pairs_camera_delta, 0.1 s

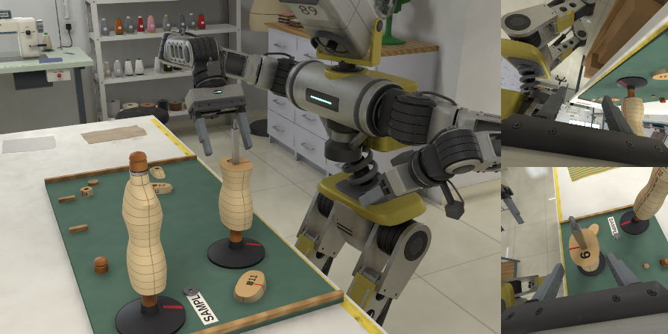R -45 -42 1116, 27 94 -22, -90 16 -40, 75. L 248 55 1074, -41 39 82, -83 21 -51, 65. Base. Camera 613, 0 -93 -38

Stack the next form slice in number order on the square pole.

R: position x=-6 y=-3 z=+7 rotation rx=+0.0 ry=+1.4 rz=+0.6 | L: position x=+2 y=+0 z=+0 rotation rx=+0.0 ry=-0.4 rz=-0.2 | base forward=+0 left=+0 turn_left=+1.5
